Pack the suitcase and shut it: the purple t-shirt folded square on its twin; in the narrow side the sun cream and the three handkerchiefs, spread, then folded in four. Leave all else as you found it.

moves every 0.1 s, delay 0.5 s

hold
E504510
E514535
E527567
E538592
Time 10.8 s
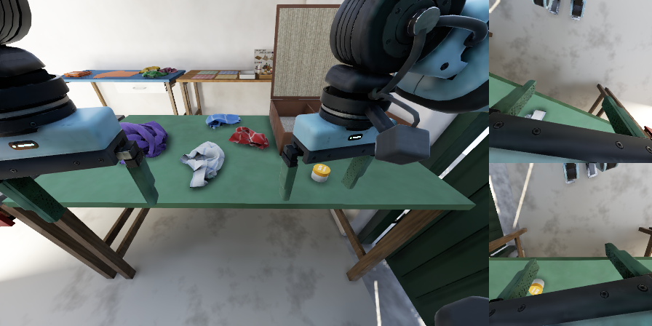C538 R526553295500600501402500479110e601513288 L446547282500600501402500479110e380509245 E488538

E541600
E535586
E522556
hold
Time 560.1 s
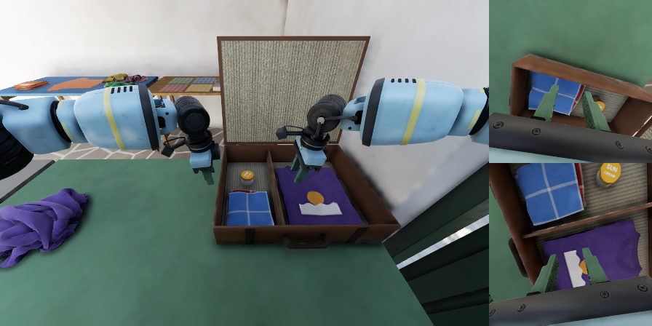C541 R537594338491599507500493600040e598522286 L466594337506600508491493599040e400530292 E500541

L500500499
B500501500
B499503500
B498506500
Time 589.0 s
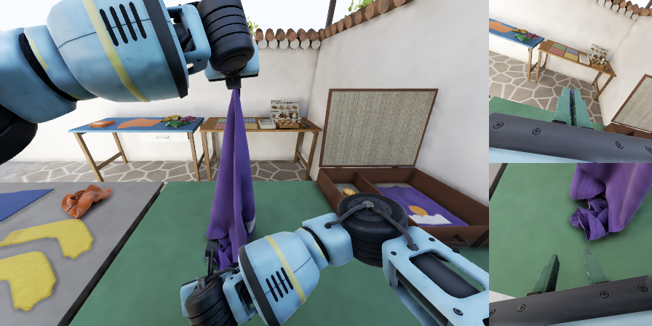C529 R468628310475576560593502535039e551562297 L486502373499526597600492504005e422508285 E500529

hold
hold
R498501506498495497504
R496502513496489494508
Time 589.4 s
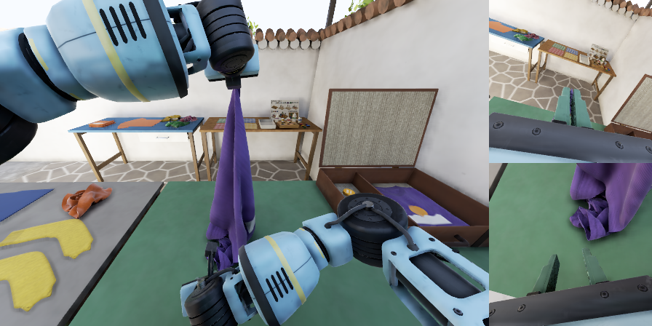C529 R468628310475576560593502536039e552562297 L486502373499526597600492504005e422508285 E500529

R494502518495487493500
R493503520494486493503
R492504521494486494500
R493505522495487494504
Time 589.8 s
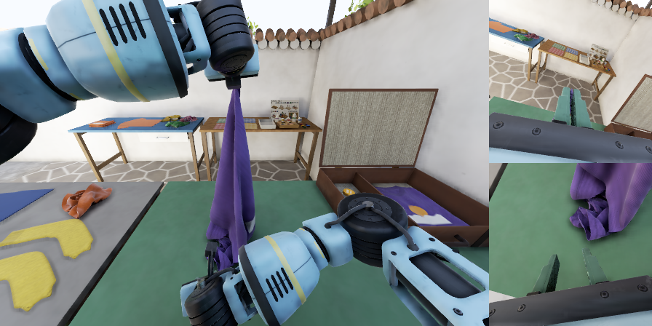C529 R468628310475576560593502536039e552562297 L486502373499526597600492504005e422508285 E500529

R494506522495487494500
R495506521495486494500
R496509520495486495500
R497512520495486497500
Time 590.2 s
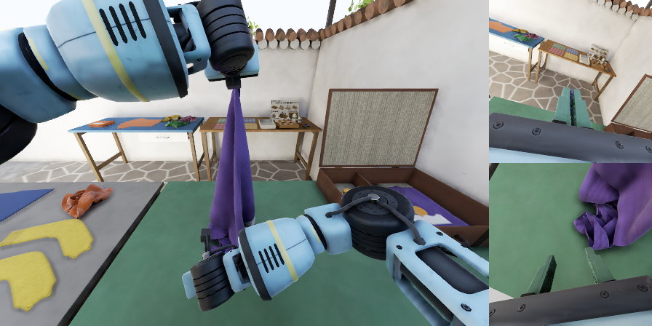C529 R466629317473582550585496552050e552557298 L486502373499526597600492504005e422508285 E500529

R498515519495486497500
R498515518495486497500
R498514514495487498500
R499512511496488498500
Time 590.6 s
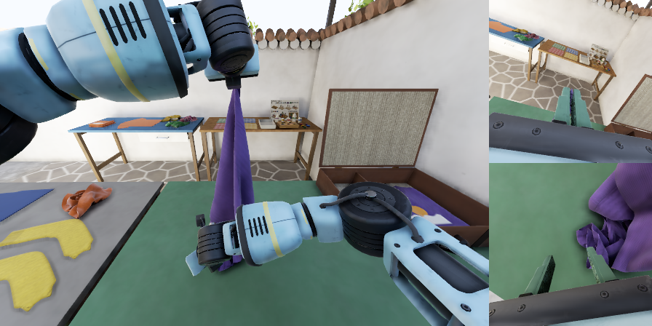C529 R463631326473588539575494566054e549555298 L486502373499526597600492504005e422508285 E500529

R500507506498492499500
R501502502499497499500
hold
hold
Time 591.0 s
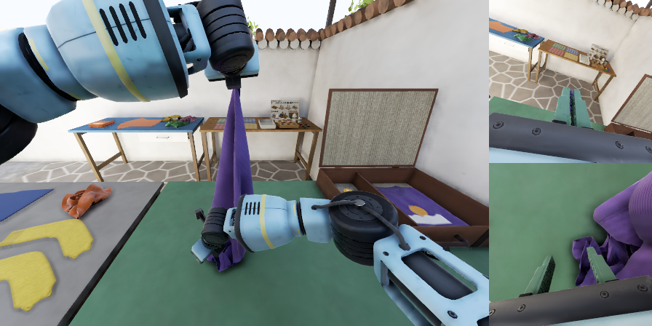C529 R462638335471593524557496582054e546561297 L486502373499526597600492504005e422508285 E500529

hold
R500502501500506500497
R501503502500511501493
R502504501500513501500e498496501
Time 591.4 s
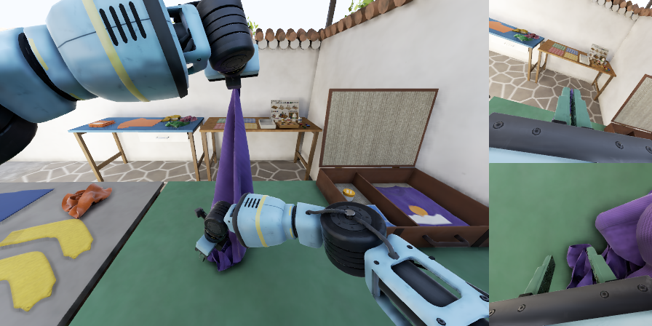C529 R462641338471594517547499588054e543566296 L486502373499526597600492504005e422508285 E500529

R502504502500514500497
R501505502499514500500
R501506502499513500500
R501508502500508500500
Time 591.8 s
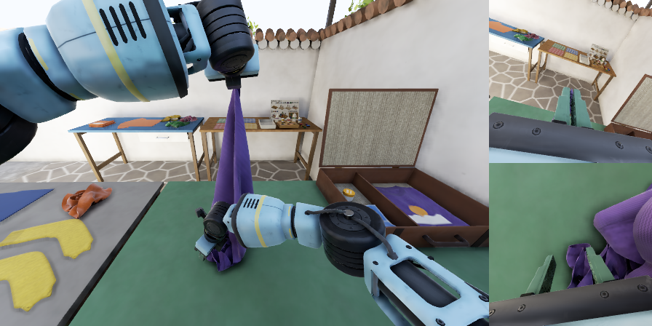C529 R462641339472594518552499585047e543565296 L486502373499526597600492504005e422508285 E500529

R500509501
R499510501500501500500
R498510501
R498509501
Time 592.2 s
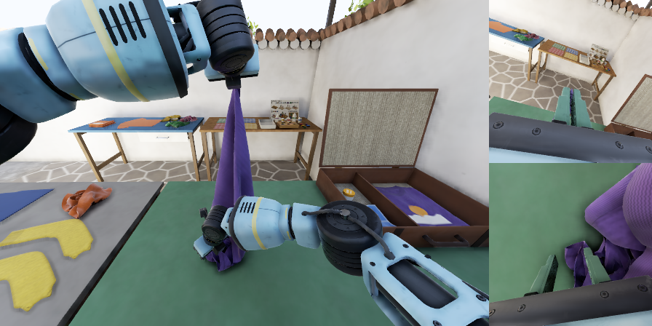C529 R463643339475594523568500573044e542565296 L486502373499526597600492504005e422508285 E500529

R499508501
hold
hold
hold
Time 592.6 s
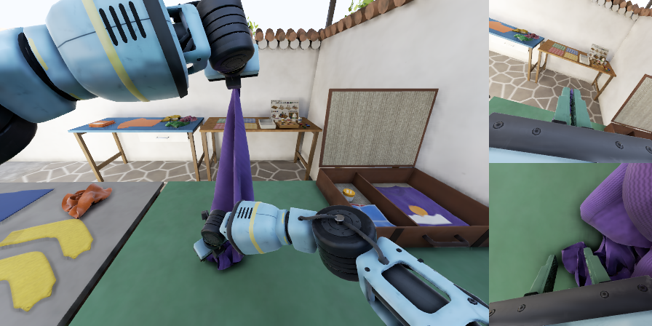C529 R462647340476594524572500569044e540567295 L486502373499526597600492504005e422508285 E500529

hold
hold
L500499501
hold
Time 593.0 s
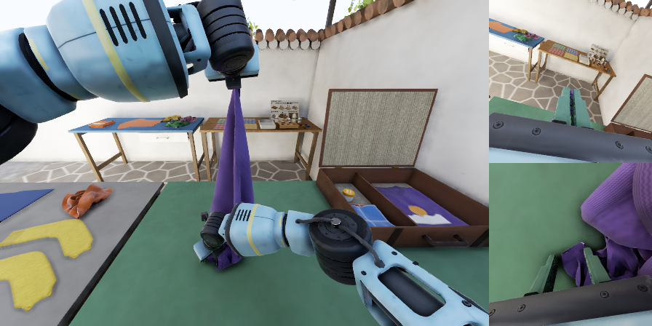C529 R462649341477594525572499569044e538569295 L486502373499526597600492504005e422509285 E500529

hold
R500506500499500501493
hold
hold
R499505498499499500497
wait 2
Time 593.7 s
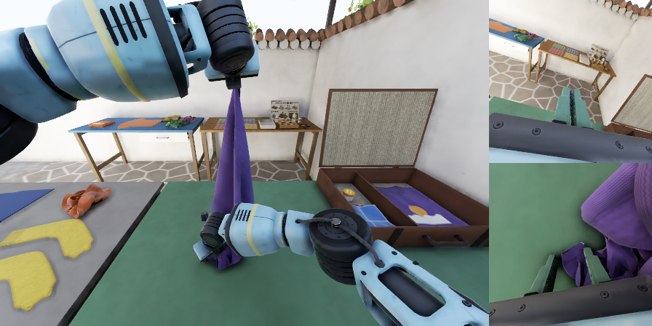C529 R462649341477594525572499569044e538569294 L486502373499526597600492504005e422509285 E500529

R499505498499500501493
hold
R500505498498500501492
hold
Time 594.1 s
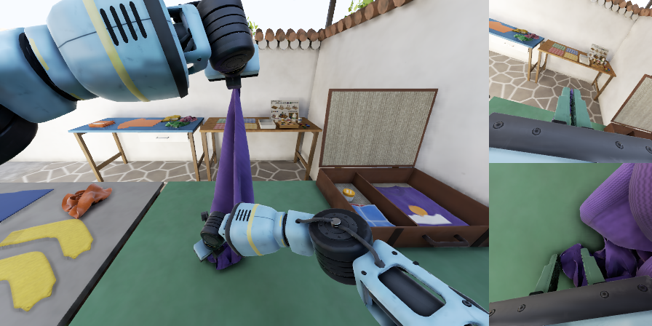C529 R462649341477594526572499569035e538569294 L486502373499526597600492504005e422508285 E500529

R500506498499500500492
hold
R499505497499499500495
hold
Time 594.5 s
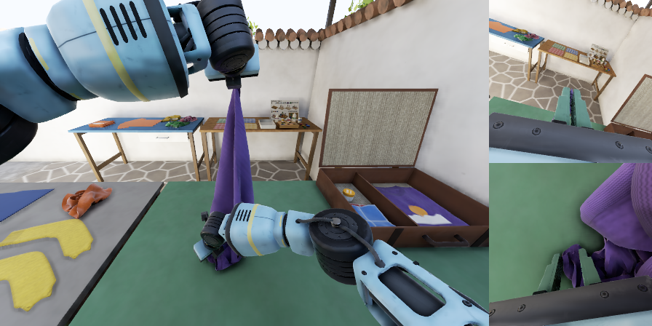C529 R462649341476594526572499569022e539568294 L486502373499526597600492504005e422508285 E500529

hold
hold
hold
hold
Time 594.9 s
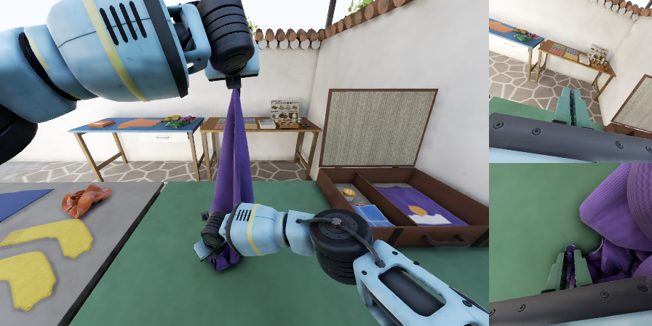C529 R462649341476594526572499569009e539569294 L486502373499526597600492504005e422508285 E500529

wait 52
R501500497
R502494495
R505487495499500500495 L500500500
R507481495
R509479494e514481505
R510478493e515480505
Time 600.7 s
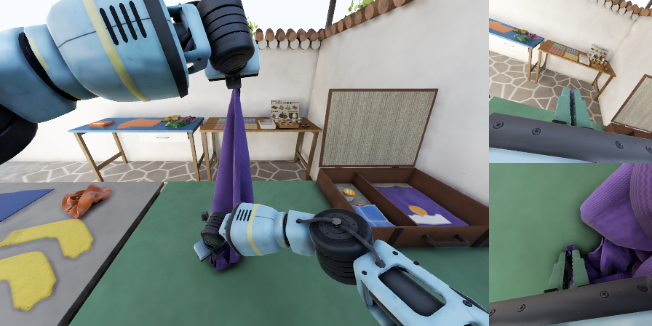C529 R462649341476594525572499569008e539569294 L486502373499526597600492504005e422508285 E500529

R511478492499499500500e517481504
R512479491 L499501500499501500500
R515478491499500500500 L497501499497501500500
R519480489498501500500 L493503498495500500500
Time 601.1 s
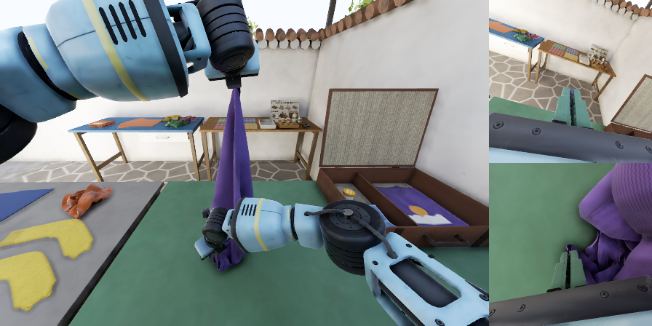C529 R464642338476594525572500569003e543565296 L486502373499526597600492503005e422508285 E500529

R524480486498501501500 L487506496495500500500
R528480484498501501500 L482509494495500500500
R533480482498501500500 L476511493494500500500e478500495
R537480481497501500500e539481494 L473512491494500500500
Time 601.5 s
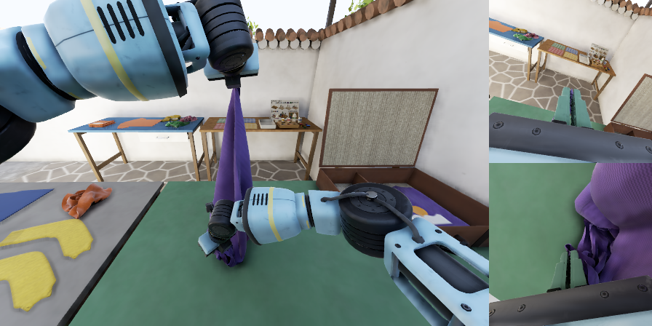C529 R470632335476594524571501570003e550556298 L486502373499527596600492503005e422508285 E500529

R540479481497501501500e543480490 L469514490494500500500
R541479483498502501500 L468514489494500500500
R542480484497502500500 L467516489494500501500
R542479487497501500500 L466517489494500501500
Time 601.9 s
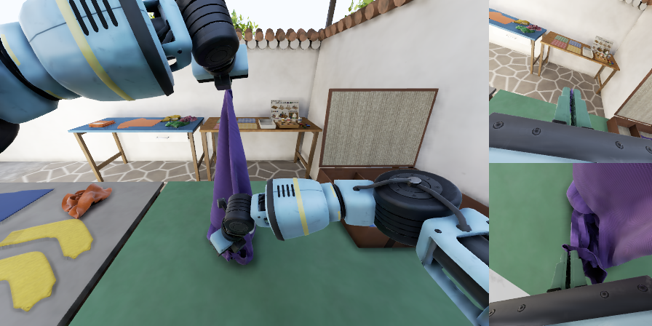C529 R481623328475594522573503569003e563549298 L480505371499534594600492504005e417509284 E500529

R541479491 L467516489494500500500
R540480494498501500500e538490478 L469516488493500499500
R540479497497502500500e535491477 L470517488491500498500
R540478500497502500500e534491475 L470518487490499497500
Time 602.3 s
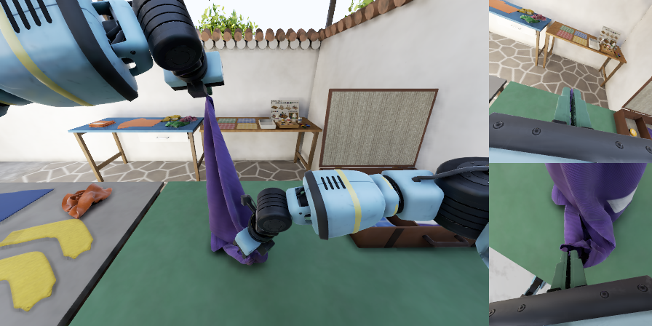C529 R498614320474595520574506567003e582541294 L466511366500542591600492504005e404510281 E500529

R542477501497503500500 L469520486489499496500
R544474502498503500500 L468520484489499496500
R546475502498502500500 L466524482488499496500
R546475502498502500500 L466525481489499496500e474512481
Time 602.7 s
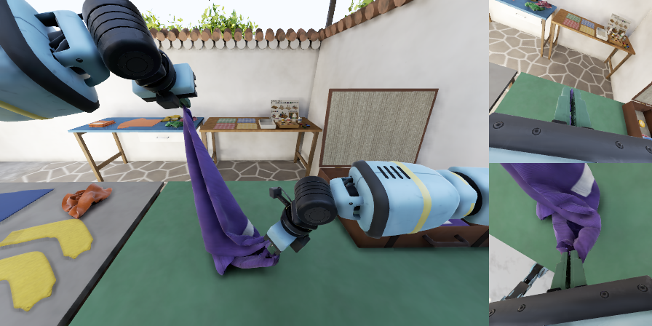C529 R514606317474595518575508566003e600537285 L454517362500549587600492505005e391514277 E500529

R546474502497503500500 L465525481489499496500
R546474502497503500500e521498473 L465525481489500496500
R545476502498502500500e516500475 L466526481488500496500
R544476503498502500500e514501477 L467526481488499496500
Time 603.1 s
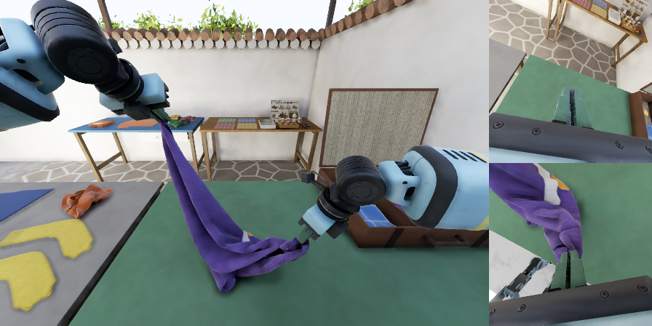C529 R535594317474595515578511562003e615534273 L438527354502564577599486508005e380519272 E500529

R541478503498503500500e510500482 L470524483489499496500
R537480502497503500500 L473522484489499496500
R529484502498502500500 L478517486490499496500
R522488502499502500500e504513499 L483513490492499497500
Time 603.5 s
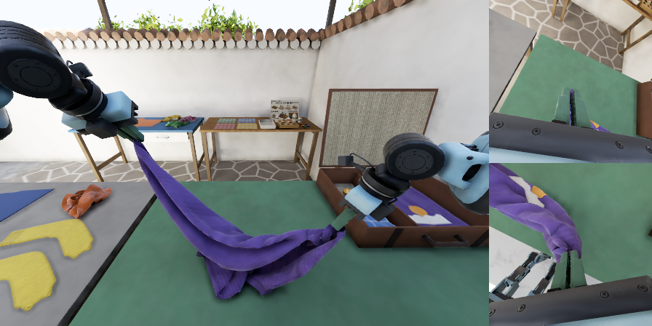C529 R553585318474596513580514559003e625534260 L425537347506574567598482511005e369526263 E500529

R520489502499502500500e503524504 L485512492492499497500e495504494
R520491502498502500500e500525507 L486511492491499497500
R518490502498502500500e499521507 L487509492491499496500
R511496501498502499500e499514505 L491509494493500497500
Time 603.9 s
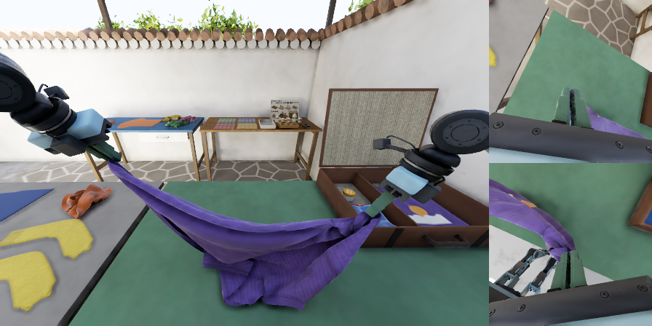C529 R571574319474596511582516555003e631535252 L412548339511584553596478516005e362532255 E500529

R504498500e500505501
hold
hold
E500501
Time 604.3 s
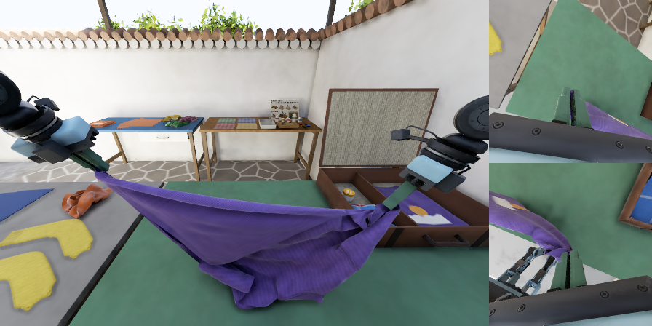C529 R581569320474596509583518553003e632543252 L404554334515590541595475521005e359534252 E500529

E500512
L500500500 E500530
E500543
E500539
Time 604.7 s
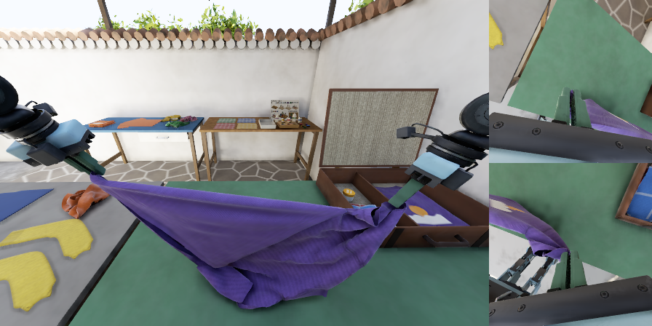C529 R583568320474596508584518551003e632546253 L403555333517591537594474521005e359535252 E500529

hold
hold
hold
hold
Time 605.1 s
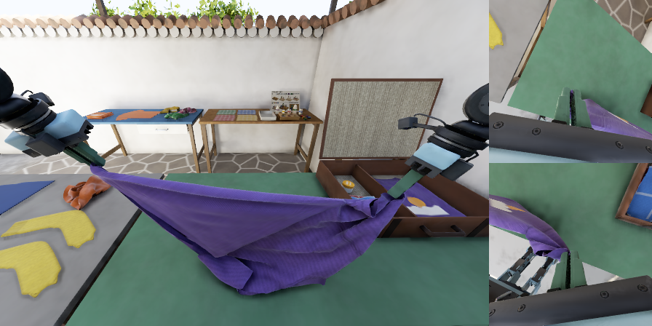C533 R583566320474596508584518551003e632544254 L403553334517591537594474522005e359533252 E500533

hold
hold
hold
R500500491499504500500 L499501487498500501500
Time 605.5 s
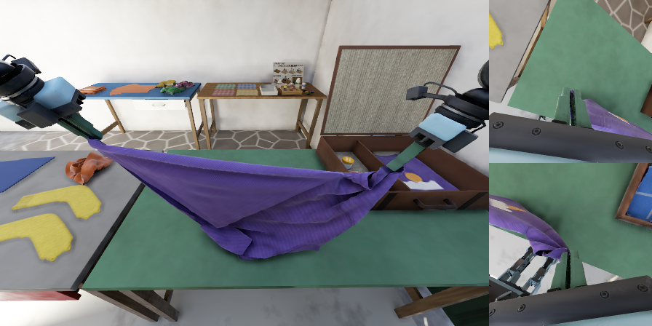C539 R583563321474596508584518551003e632541255 L403551334517591537594474522005e359530253 E500539

R500501480497507499500 L499501473496500502500
R500501472497509499500 L500502463495500503500
R499501468497509499500 L500504457495500503500
R499501467496509499500 L500505455495500502500
R499502467496509499500 L499506455495500502500
R499502469496508500500 L499508458494500503500
R500503473497508499500 L500509462494500503500
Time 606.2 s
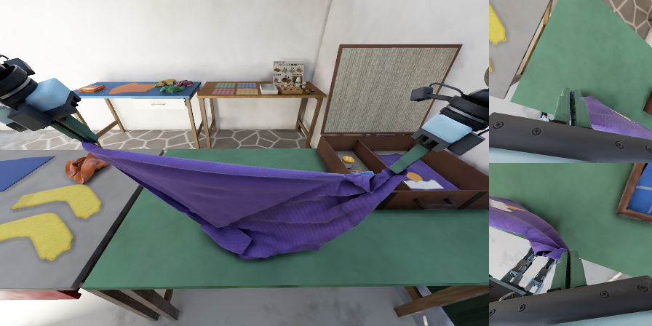C539 R583563318475596508586518548003e633541252 L403551330516592536594475522005e357531250 E500539

R500504481497509499500 L500510472495500502500
R499504488496509499500 L500511482495500502500
R499507494497507499500 L500514492495500502500
R499512498498504499500 L500518498496500502500
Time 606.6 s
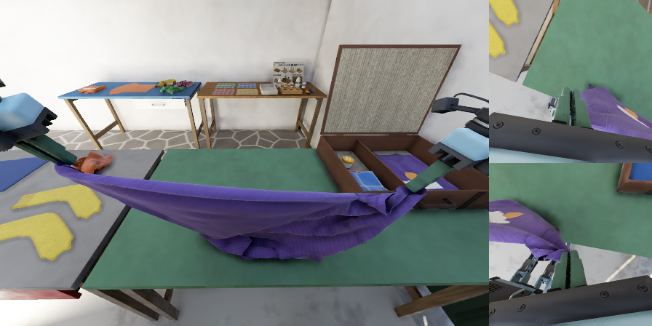C539 R582564305477597507592519535003e637542243 L403553312513595530595480524005e353534241 E500539

R499518500498503500500 L501523500497500502500
R499524501498504500500 L501528500498500502500
R499528501498504499500 L501532500498500502500e499505498
R499531501498504499500 L501534500497500502500e498504498
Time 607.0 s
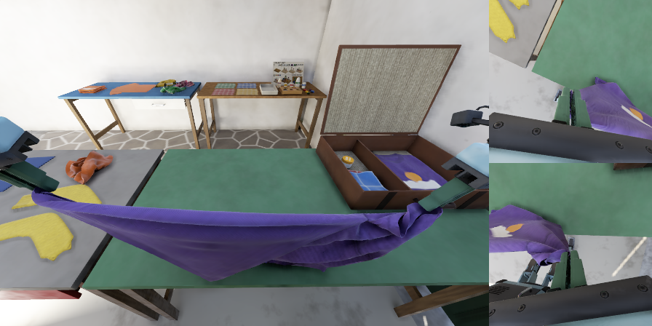C539 R582566294479598505596519520003e639543237 L403558298509597522596486525005e351537235 E500539

R499533502498504499500 L501535500497500502500e498505499
R499534502498504499500 L501536500497500502500e499506501
R500531501499503499500 L501533500498500502500
R500528501499503499500 L501530499498500502500
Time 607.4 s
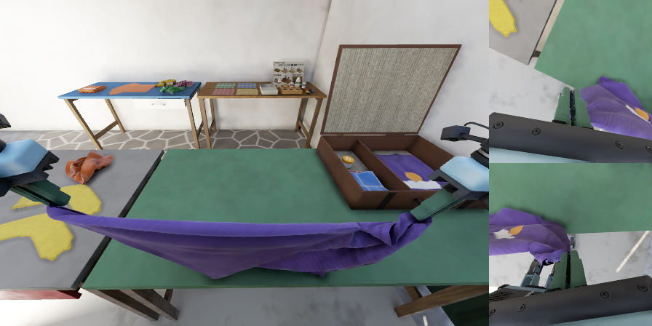C539 R581573294480598503597519513003e639544235 L403568297506598517596490526005e351539235 E500539

R499524501498504499500 L501525499497500502500
R499520501498504500500 L501520500497500502500
R500511501 L500511500
R501503500500501500500 L500503500
